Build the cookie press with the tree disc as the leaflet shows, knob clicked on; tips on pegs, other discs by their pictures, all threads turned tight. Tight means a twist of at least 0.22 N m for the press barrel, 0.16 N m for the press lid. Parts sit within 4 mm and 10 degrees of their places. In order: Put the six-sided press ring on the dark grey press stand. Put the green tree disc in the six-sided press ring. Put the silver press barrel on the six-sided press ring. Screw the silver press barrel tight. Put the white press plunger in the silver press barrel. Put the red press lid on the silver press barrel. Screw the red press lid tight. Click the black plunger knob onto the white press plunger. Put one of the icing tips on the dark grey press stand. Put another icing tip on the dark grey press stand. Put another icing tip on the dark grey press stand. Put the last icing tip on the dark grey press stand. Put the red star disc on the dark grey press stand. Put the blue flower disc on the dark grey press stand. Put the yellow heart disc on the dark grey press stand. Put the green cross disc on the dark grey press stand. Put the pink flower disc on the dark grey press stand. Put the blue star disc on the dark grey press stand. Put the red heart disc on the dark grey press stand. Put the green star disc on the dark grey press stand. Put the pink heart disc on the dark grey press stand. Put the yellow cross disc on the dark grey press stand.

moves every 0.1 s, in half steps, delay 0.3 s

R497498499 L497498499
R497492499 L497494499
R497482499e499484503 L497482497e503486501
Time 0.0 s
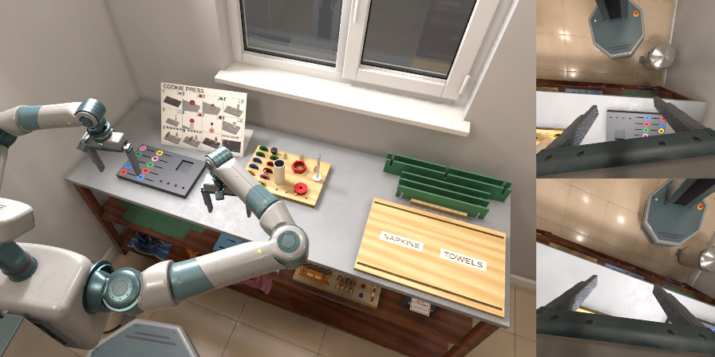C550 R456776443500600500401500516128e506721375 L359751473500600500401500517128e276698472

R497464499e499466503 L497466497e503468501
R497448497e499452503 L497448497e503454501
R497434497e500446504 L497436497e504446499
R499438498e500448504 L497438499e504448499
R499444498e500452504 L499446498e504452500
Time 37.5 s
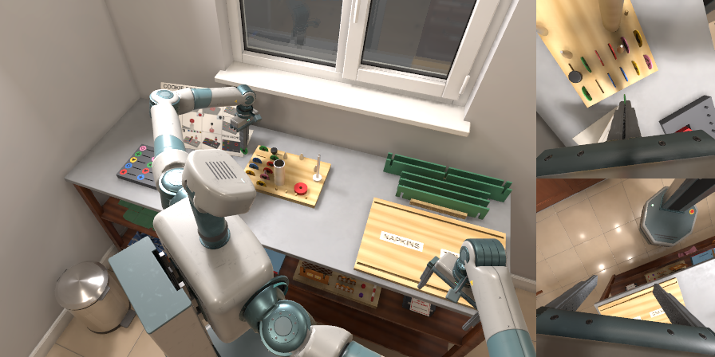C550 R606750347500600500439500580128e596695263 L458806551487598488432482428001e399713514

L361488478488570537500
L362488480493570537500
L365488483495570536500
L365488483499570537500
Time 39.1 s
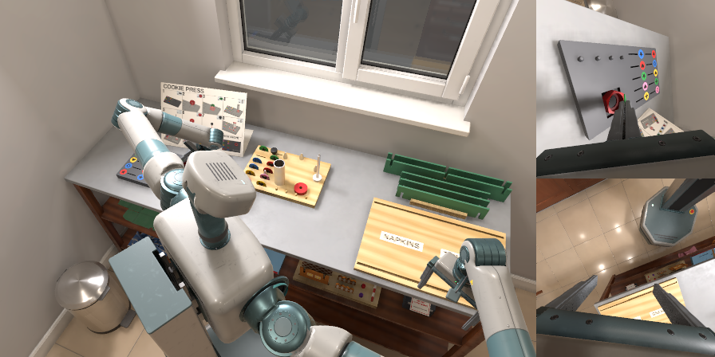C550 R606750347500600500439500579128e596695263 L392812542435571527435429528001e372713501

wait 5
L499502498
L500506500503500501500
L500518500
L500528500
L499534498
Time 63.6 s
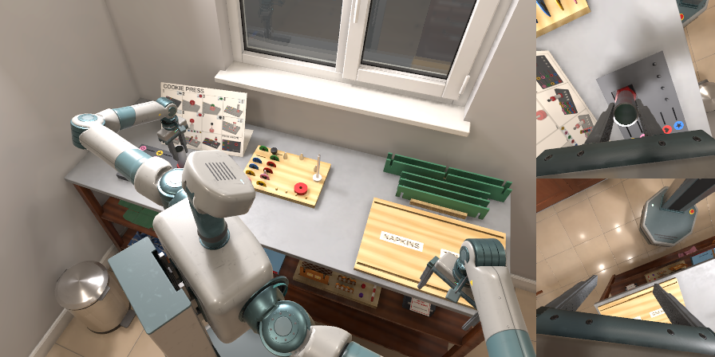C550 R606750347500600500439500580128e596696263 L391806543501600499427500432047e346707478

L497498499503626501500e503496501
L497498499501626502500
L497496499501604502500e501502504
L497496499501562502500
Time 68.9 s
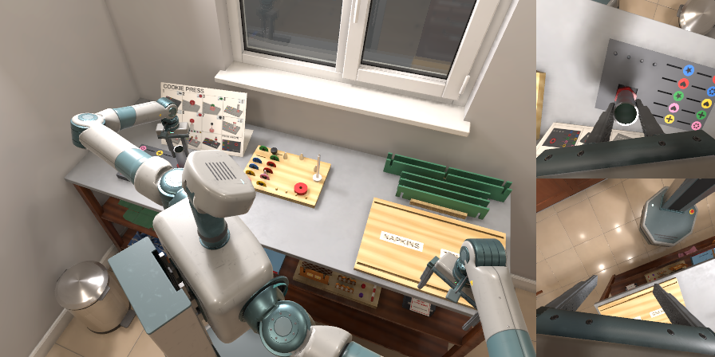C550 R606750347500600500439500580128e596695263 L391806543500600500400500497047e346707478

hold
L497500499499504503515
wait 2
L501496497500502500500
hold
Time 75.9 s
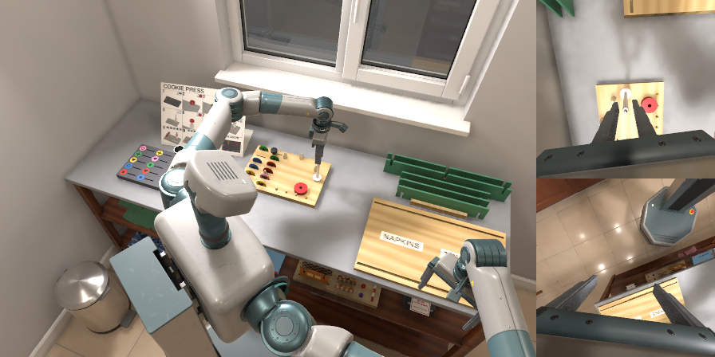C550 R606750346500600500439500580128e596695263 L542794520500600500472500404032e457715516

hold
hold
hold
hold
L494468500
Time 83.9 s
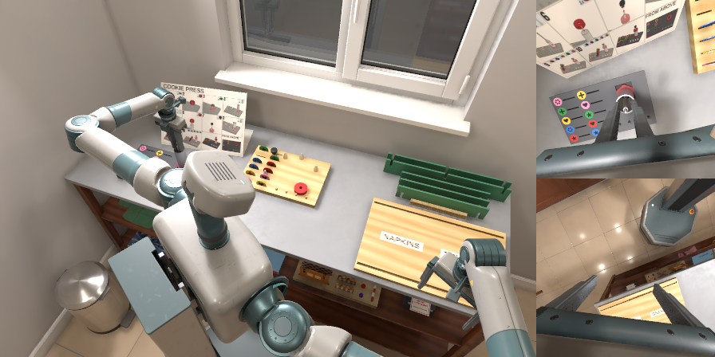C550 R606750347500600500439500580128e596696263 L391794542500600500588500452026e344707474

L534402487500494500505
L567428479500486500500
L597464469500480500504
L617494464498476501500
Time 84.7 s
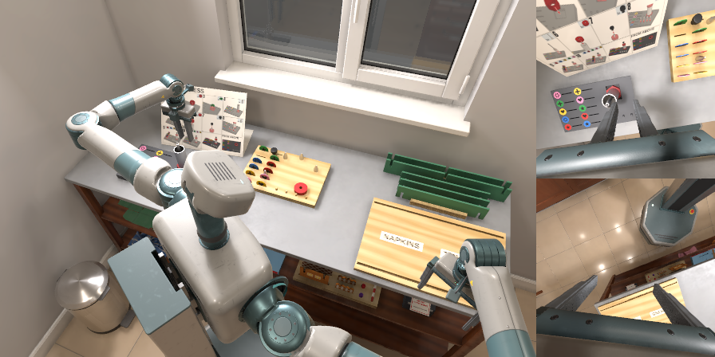C550 R606750347500600500439500580128e596695263 L407777538500600501592500462035e347705478

L624510461499476498504
L624512461499474498500
L624512461499474498504
L624510461499474498500
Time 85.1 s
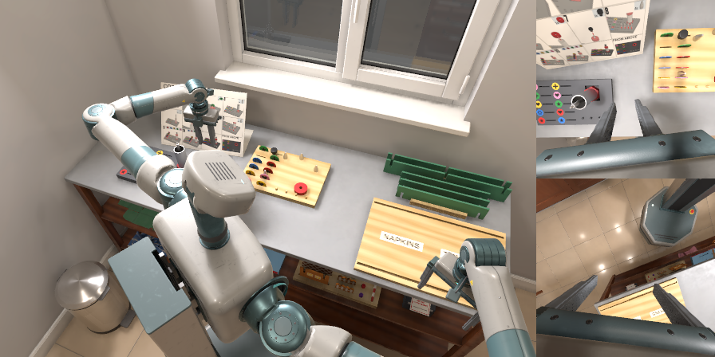C550 R606750347500600500439500579128e596696263 L432779531499600501598501479047e359706492

L622510462500476500503
L622510462500476500500
L622510462500474500504e610506558
L624510461501474497500e616504552
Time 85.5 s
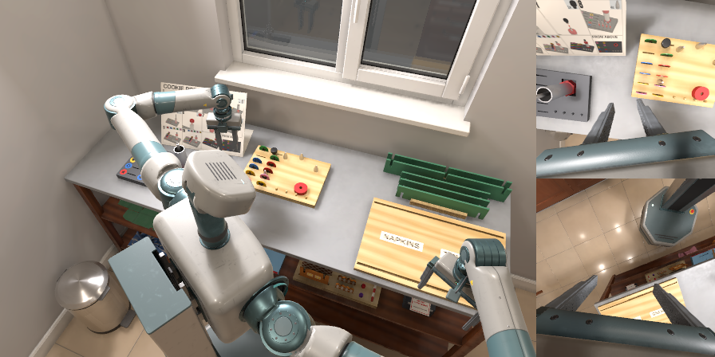C550 R606750347500600500439500580128e596696263 L452781525499600500600501493051e371707501

L624510461501474497504
L622510462499474498500
L622510462500474500504
L622510462500476500500
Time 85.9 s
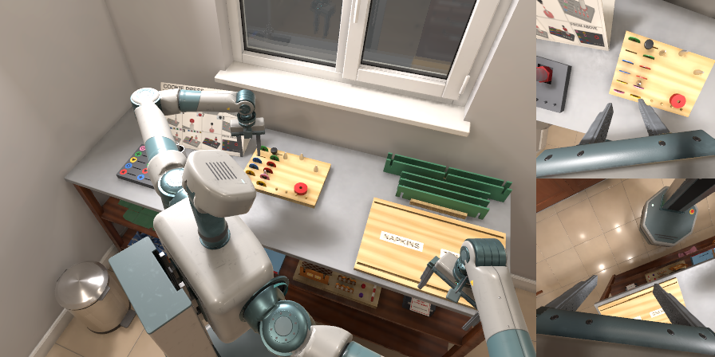C550 R606750347500600500439500580128e596695263 L474783519499600500600501508058e390709511

L622514462502476499504
L619524463501476497500e626516512
L612540463501476497500e622518505
L594566471499480498500
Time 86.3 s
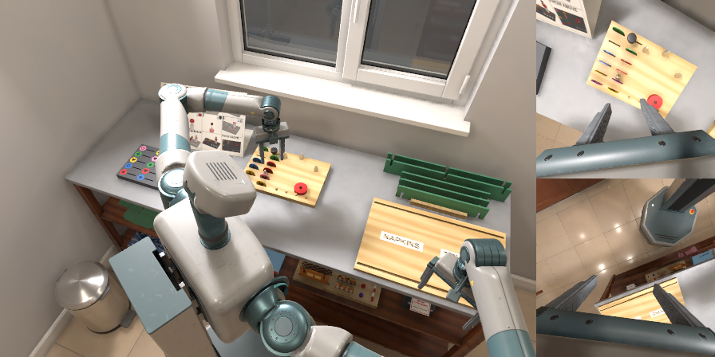C550 R606750347500600500439500580128e596696263 L496786512499600500597501524066e412710518

L572588477499484498500
L546608485
L522614491501496497500
L506602498
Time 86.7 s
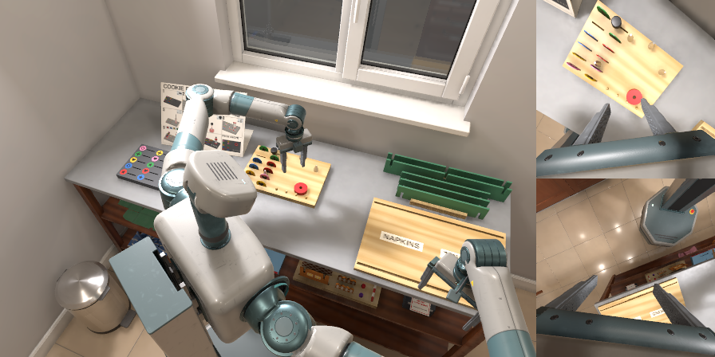C550 R606751346500600500439500580128e596696263 L517792506499600500593501538070e434714519

L498580501
L498548501
hold
L497504499
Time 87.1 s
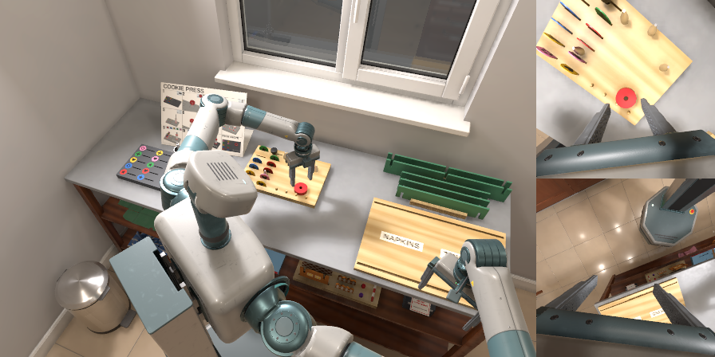C550 R606751346500600500439500580128e596696263 L523812504499600500591501542070e442724517

hold
hold
hold
hold
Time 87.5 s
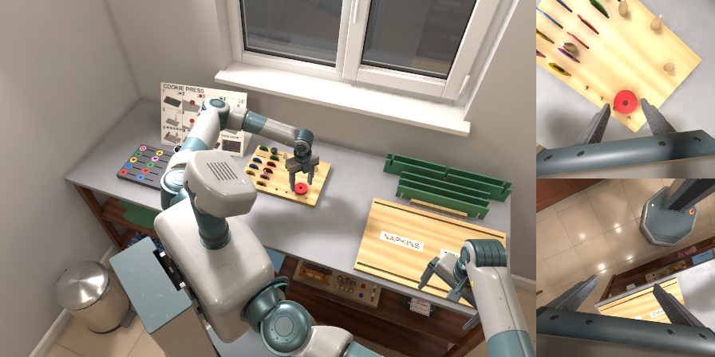C550 R606750346500600500439500580128e596696263 L523818504500600500591500542070e442727517

L498498501
L496498501
hold
hold
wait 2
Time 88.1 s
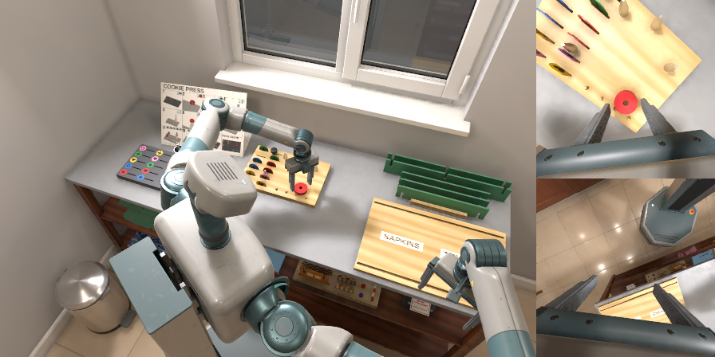C550 R606751346500600500439500580128e596696263 L523818504500600500591500542070e442727517

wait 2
L498512501
L501526502500498500500
L499536503
L501532502e511512496
L498520501
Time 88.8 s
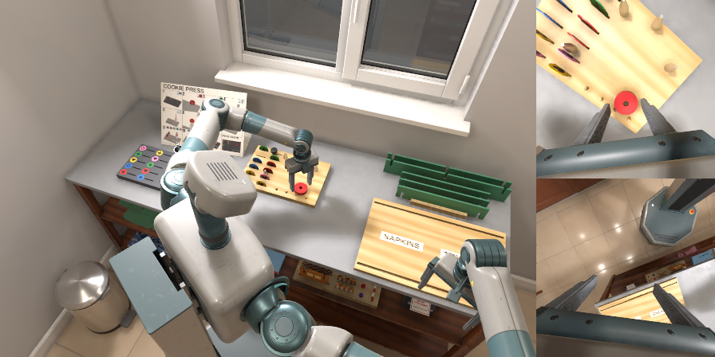C550 R606750346500600500439500580128e596696263 L523820504500600500591500542070e442728517

hold
hold
hold
L497500499500500500460
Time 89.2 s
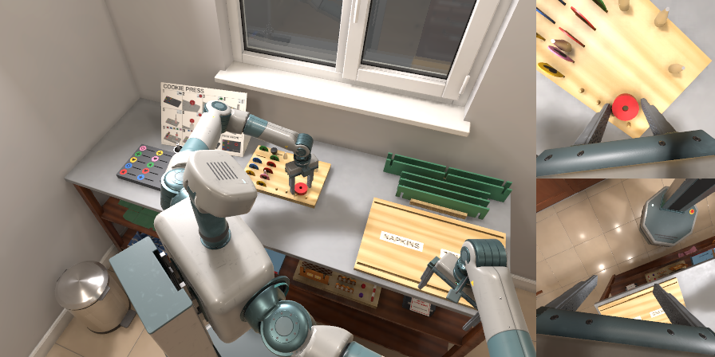C550 R606750346500600500439500580128e596695263 L523824505500600500591500542070e443729516

L497500499500500500460
L498498501500500500460
L502498499500500500490
L499498498500500500490
L499498498500500500490
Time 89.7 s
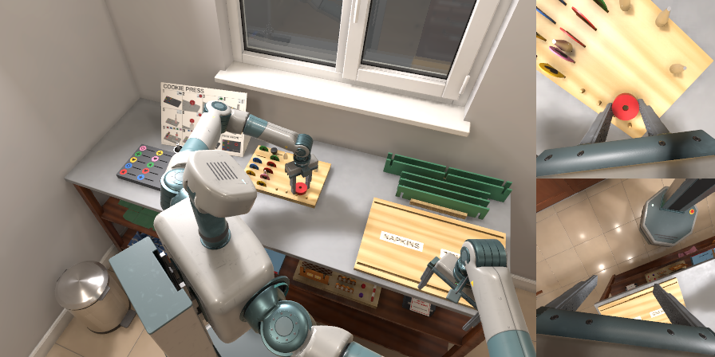C550 R606750346500600500439500580128e596695263 L523825505499600500591501542057e443729516

hold
hold
hold
hold
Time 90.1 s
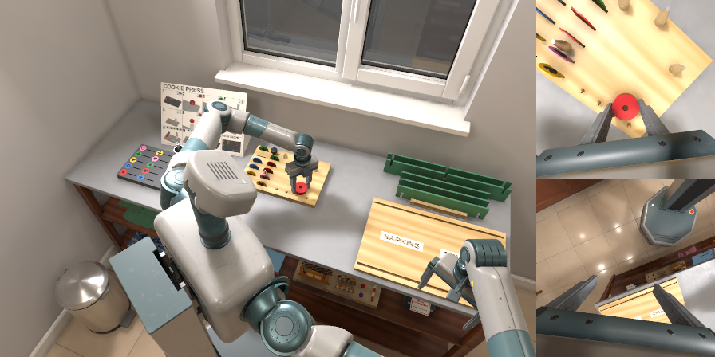C550 R606750346500600500439500580128e596695263 L523825505499600500591501542057e444729516

L496468500499498498500
L485440501499494498500
L455420511499484498500
L421422522500474500500
L392434531500466500500
L378448534498462501500
L374456535498458501500e378466493
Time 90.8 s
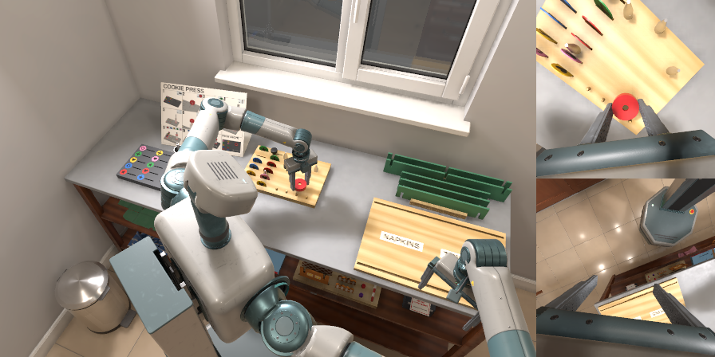C550 R607751346500600500439500580128e596695263 L519815506500600500588500547057e435724518

L372458536499458503500e377462487
L374458535501458502500
L372460534501458502500
L374458535500458500500
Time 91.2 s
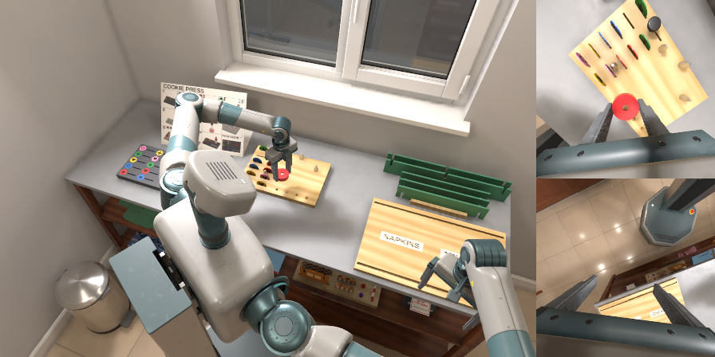C550 R606750346500600500439500580128e596695263 L498805512501600500574499567057e412717517

L372458534500458500500
L374458533498458501500
L374458535501456502500
L374458535501458502500
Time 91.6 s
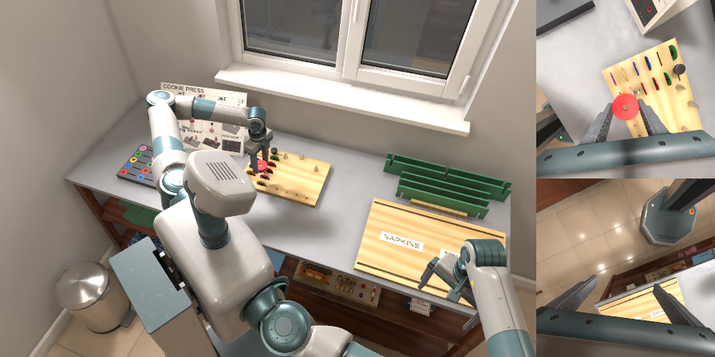C550 R606750346500600500439500580128e596696263 L478799518500600501557499582057e395713513

L372458534501458502500
L372458534500458500500
L374458533500458500500
L374458535500458500500e422490436
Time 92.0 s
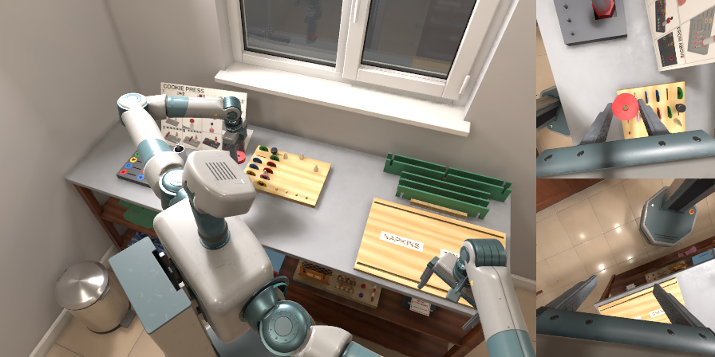C550 R606750347500600500439500580128e596696263 L456792524500600501533499594057e374709503

L374458533500458500500
L374460533500458500500
L374460533501458502500
L372458536501456502500
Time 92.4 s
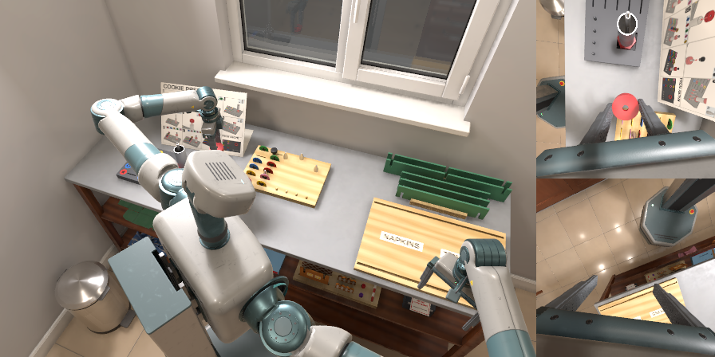C550 R606750347500600500439500580128e596695263 L433785530500600500508499600057e358705491

L376460535501458502500
L383480530501462502500e470496460
L400504525501466502500e478502470
L432532518501478502500e487506482
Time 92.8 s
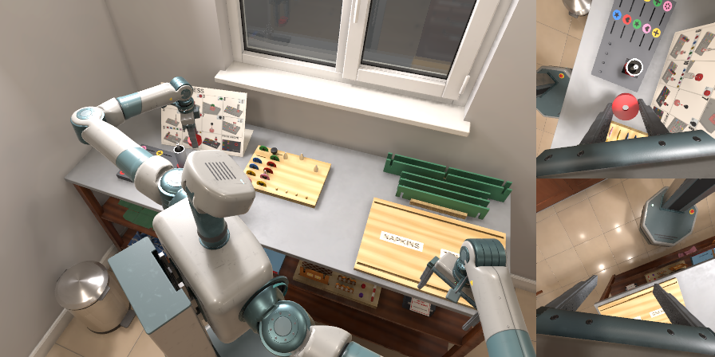C550 R606750347500600500439500580128e596695263 L411778537501600500481500598057e348703479

L465546509501488502500
L488538502
hold
hold
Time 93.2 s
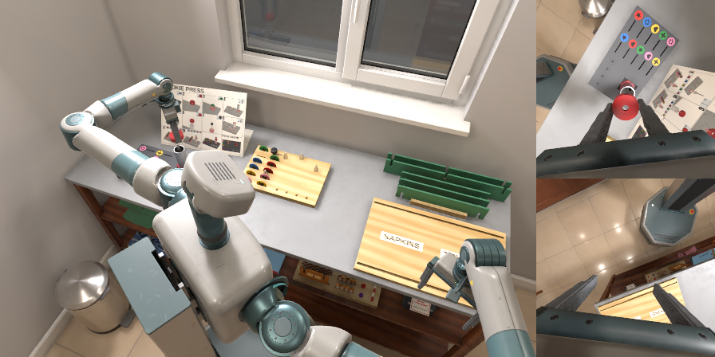C550 R606750347500600500439500580128e596695263 L393777542500600500461500592057e343703473

L499498496
hold
hold
hold
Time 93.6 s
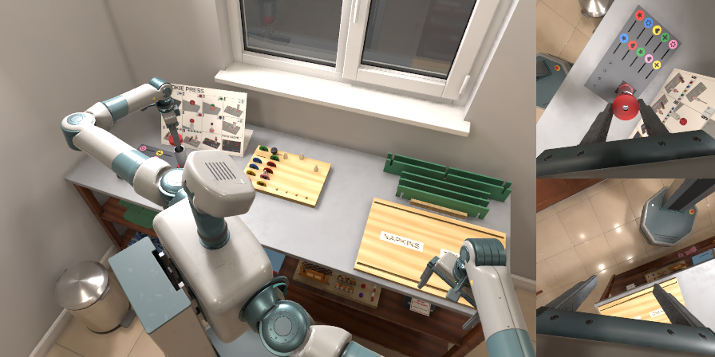C550 R606750347500600500439500579128e596696263 L391782543499600500460499591057e343703473

L501498497
hold
hold
hold
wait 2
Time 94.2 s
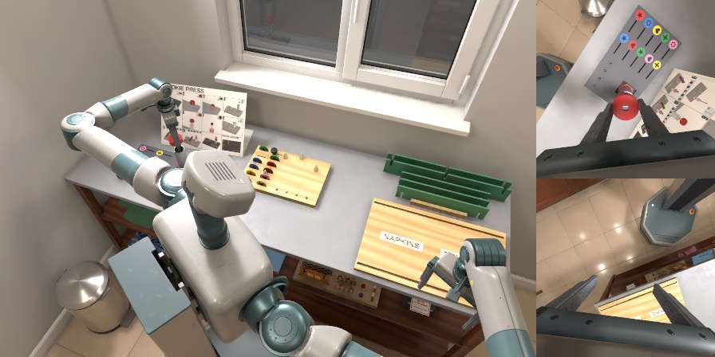C550 R606750347500600500439500580128e596696263 L391782542499600500460499591057e343703473

hold
L501498497
L502502499499500498500
L502518499
L499534498
L499546498
L499548498
L499548498
L499544498e505508509
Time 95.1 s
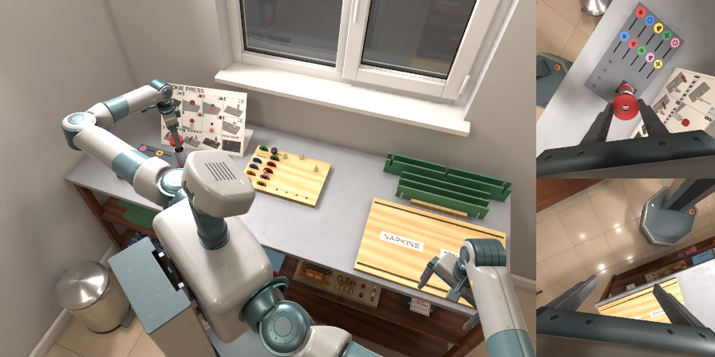C550 R606750347500600500439500580128e596696263 L392785542500600500460500591057e344703474

L499528498
hold
hold
hold
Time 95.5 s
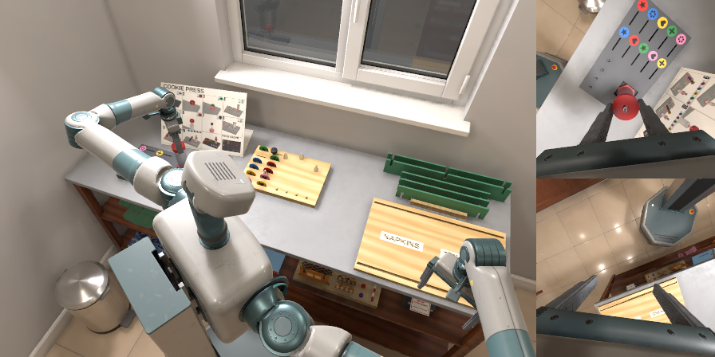C550 R606750347500600500439500580128e596695263 L392795543500600500460500591057e345704476

L499500498500544500500
L499500498500590500500e500502500
L499500498500620500500
L499500496502628499500
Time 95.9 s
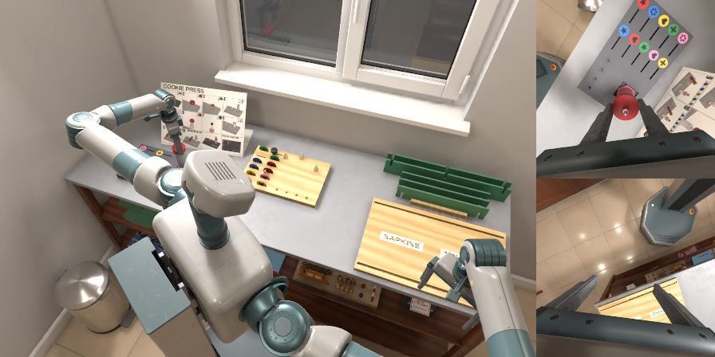C550 R606750347500600500439500580128e596695263 L392796543500600500461500592057e345704476

L499500498502630499500e501502502
L499502498502632499500
L499502498500632500500
L499502498500632500500e501504502
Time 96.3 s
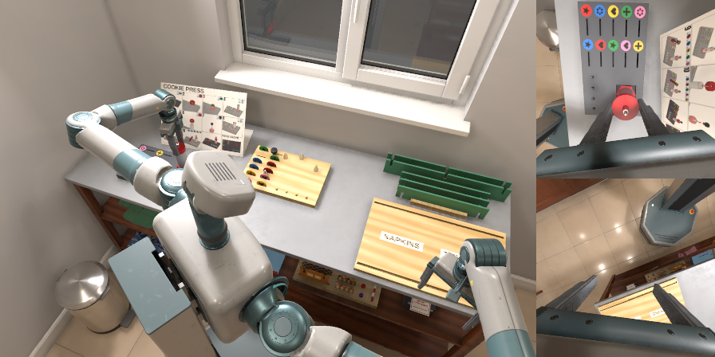C550 R606750347500600500439500580128e596696263 L392796542500600500539500592057e345704476

L499502498499632498500
L499502498499632498500
L499502498499630498500e500498500
L501502497499630498500
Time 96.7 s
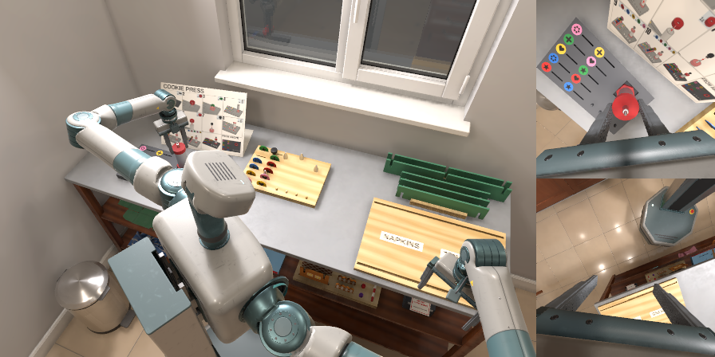C550 R606750347500600500439500580128e596695263 L392796542500600500590501545057e345704476

L501502497499630498500e501506502
L501502497499632498500
L501502497499632498500
L501502497499632498500e501504502
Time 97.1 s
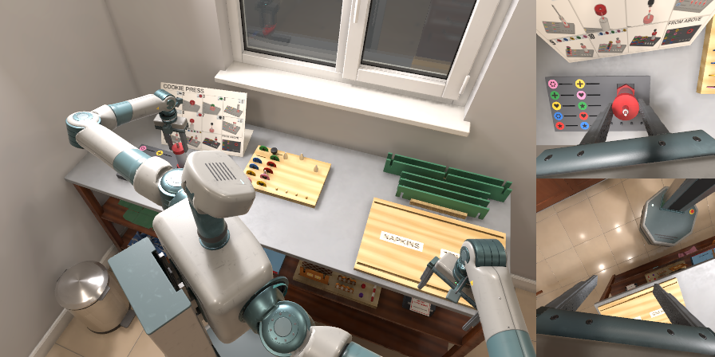C550 R606750346500600500439500580128e596696263 L391796542499600500594500467057e345704476

L501502497499632498500
L501502497499630498500
L501502497497630499500e501504502
L501502497498632501500
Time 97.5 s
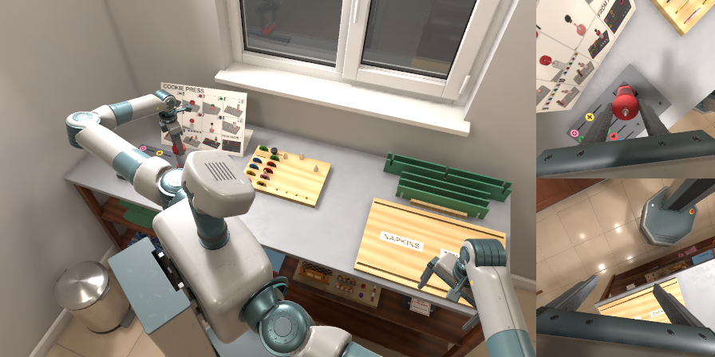C550 R606750347500600500439500580128e596695263 L391796543500600500532501405057e345704476

L501502497498632501500
L500502496500632500500e501502502
L500502496499630498500
L500502496498630501500
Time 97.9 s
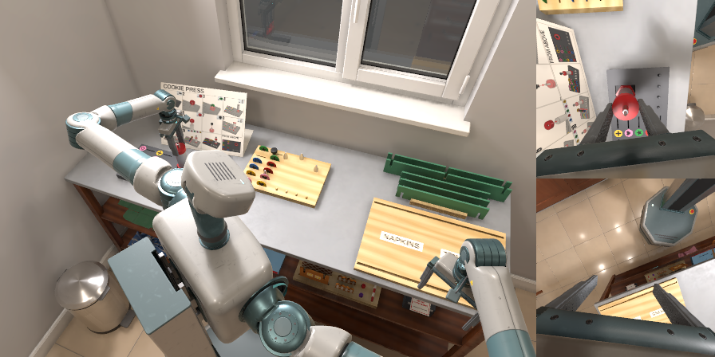C550 R606750347500600500439500580128e596695263 L391797543499600500454500411057e345704476

L499502498498632501500e505502507
L501502497498632501500
L499502498500632500500
L499502496500624500500e501502502
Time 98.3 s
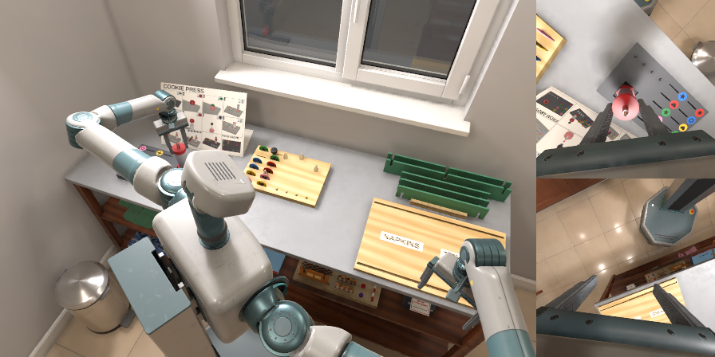C550 R606750347500600500439500580128e596695263 L392797543500600501404500471057e345704476

L499502496500586500500
L499502498500544500500
hold
hold
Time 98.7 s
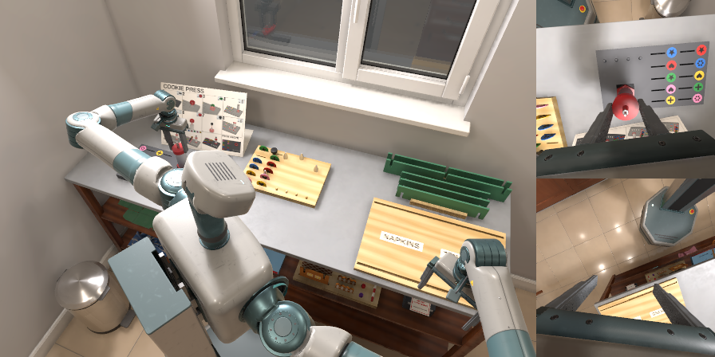C550 R606750347500600500439500580128e596695263 L392797543500600500409500542057e345704476

hold
L499502496500500500511
hold
hold
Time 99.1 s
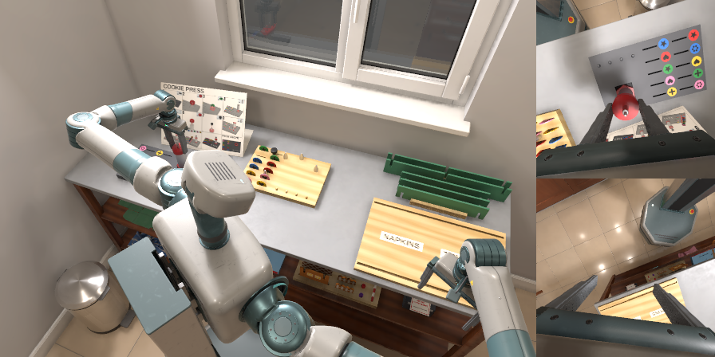C550 R606750347500600500439500580128e596695263 L392797543500600500412500548057e345704476

hold
L499496498500492500500
L499496498500456500500
L499498498500416500500
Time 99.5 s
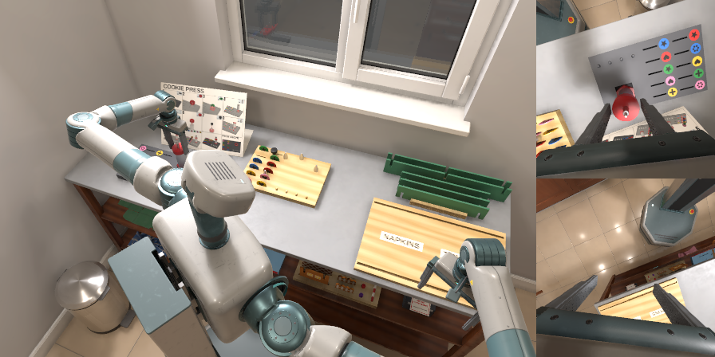C550 R606750347500600500439500580128e596695263 L392797542500600500412500548068e345705476

L499498498500388500500e501504502
L501498497500378500500
L501498497500374500500
L499498498500374500500e500498500
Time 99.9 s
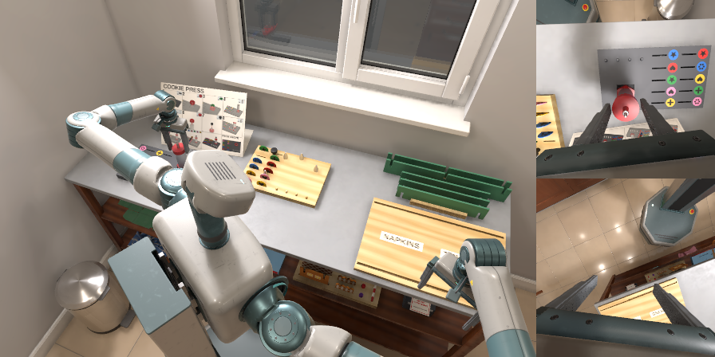C550 R606750347500600500439500580128e596695263 L391797542500600500402500517068e345704476

L499498498500374500500
L499496498500374500500e501506502
L499498498500374500500
L499498498500374500500
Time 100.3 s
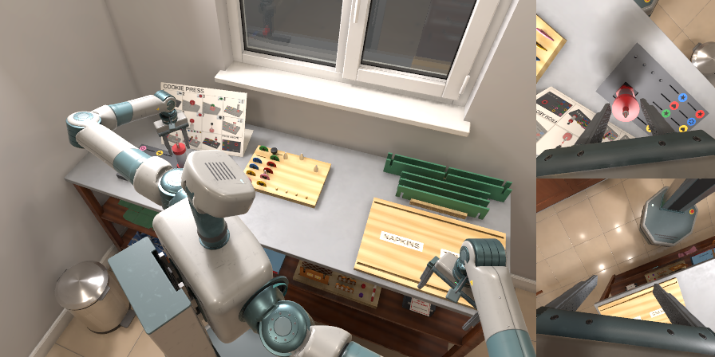C550 R606750347500600500439500580128e596695263 L392797542500600500417500444068e345704476

L499498498500374500500e501502502
L499498498500374500500
L499498498500374500500
L499498498500374500500e501504502
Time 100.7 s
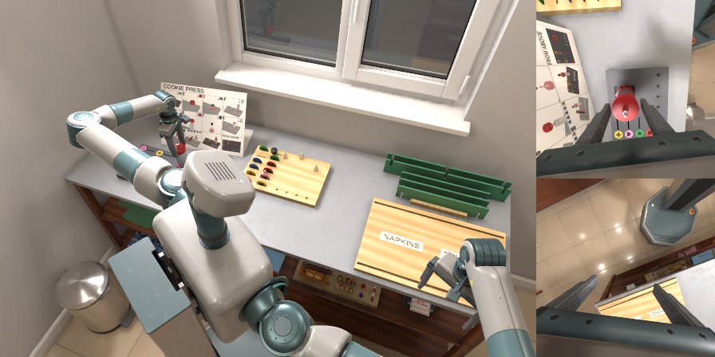C550 R606750347500600500439500580128e596695263 L391797542500600499490499400068e345704476

L501498497501374502500
L501498497501374502500
L499498498500374500500e500498500
L499498498502374499500
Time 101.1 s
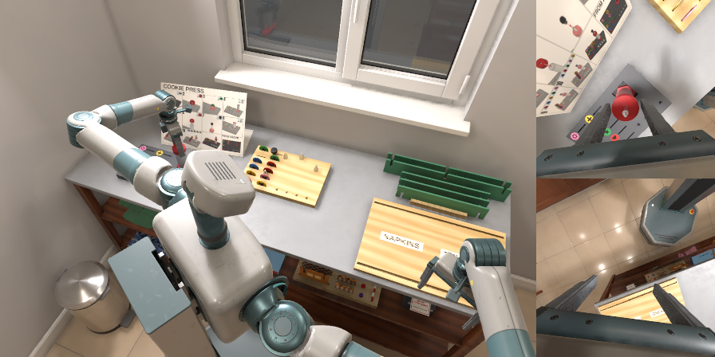C550 R606750347500600500439500579128e596695263 L392797542500600499555499417068e345704476

L499496498502372499500e497504497
L499496498500374500500
L499498498500374500500e500504500
L499500498500374500500
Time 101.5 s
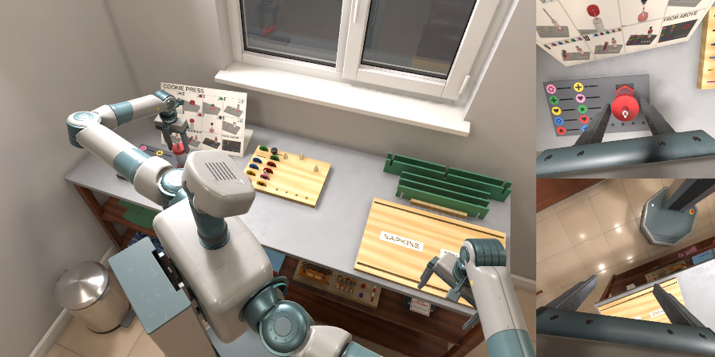C550 R606750347500600500439500580128e596696263 L392797542500600500598500480068e345704476

L499498498500374500500e501506502
L499496498500374500500
L499498498500374500500
L499498496500374500500e501502502
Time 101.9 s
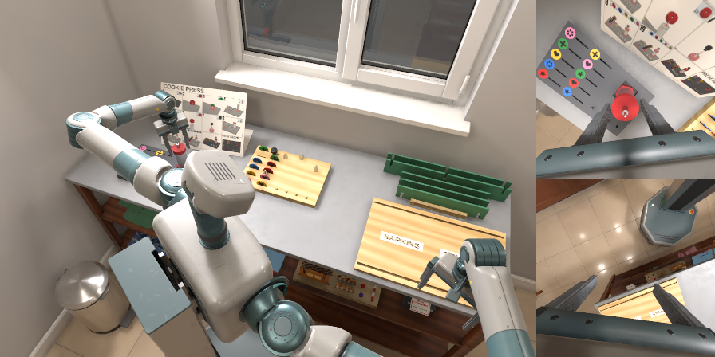C550 R606750347500600500439500580128e596696263 L392797543500600500584500555068e345704476

L499498496500374500500
L499498498500374500500
L499498498498374501500e501500502
L499498498500380500500
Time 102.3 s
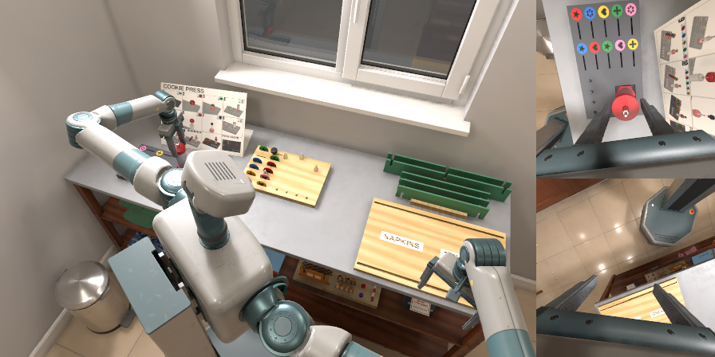C550 R606750347500600500439500580128e596695263 L392797542500600500521500598068e345704476

L499498498500416500500
hold
hold
L499498498500498500500
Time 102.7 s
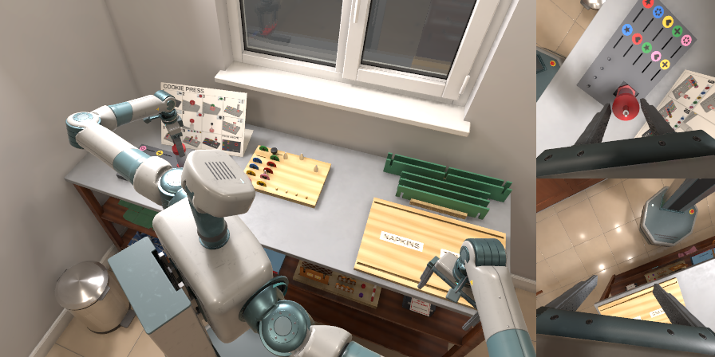C550 R606750347500600500439500580128e596695263 L392797543500600500448500586068e345704476

hold
L499498498500500500484
hold
hold
hold
